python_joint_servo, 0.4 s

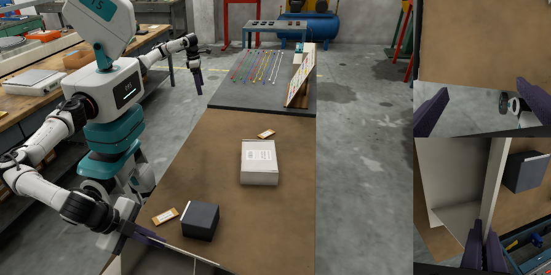R joints 83 84 -80 70 -60 71 -4, 509 -542 1015, 48 39 -79, 13 86 50, 3. L joints 124 96 -100 128 -84 105 -133, 317 419 1047, 13 4 -99, 25 -97 0, 116. Torso joints 380. Base. Camera 828 -1009 1700, -28 79 -54, 95 29 -5
right.servo_j([1.455, 1.472, -1.391, 1.221, -1.050, 1.241, -0.068])
right.gripper.move(0.003)
left.servo_j([2.160, 1.678, -1.748, 2.235, -1.468, 1.836, -2.318])
left.gripper.move(0.116)
torso.move(0.380)
base.move(0.000, 0.000, 0.000)

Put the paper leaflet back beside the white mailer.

right.servo_j([1.474, 1.473, -1.374, 1.223, -1.065, 1.268, -0.050])
right.gripper.move(0.000)
left.servo_j([2.160, 1.680, -1.748, 2.235, -1.468, 1.836, -2.319])
